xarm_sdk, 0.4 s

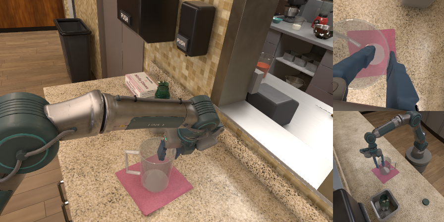R 632 72 114, 2 38 -92, 98 -21 -6, 34. Camera 304 -372 668, 44 69 -57, 87 -48 9
arm.set_servo_cartesian([631.5, 71.8, 114.4, -176.0, -22.3, 76.6])
arm.set_gripper_position(321)

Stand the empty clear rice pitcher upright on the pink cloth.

arm.set_servo_cartesian([635.9, 70.5, 114.5, -176.1, -22.4, 76.7])
